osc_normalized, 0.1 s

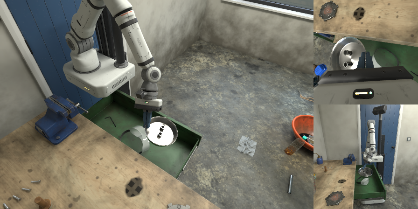R 204 557 235, 52 28 -81, 29 -95 -14, 2. Camera 592 849 868, -59 -37 -72, -57 82 4

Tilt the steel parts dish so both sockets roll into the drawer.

[0.034, 0.022, 0.022, -0.074, -0.022, 0.078, 1.00]
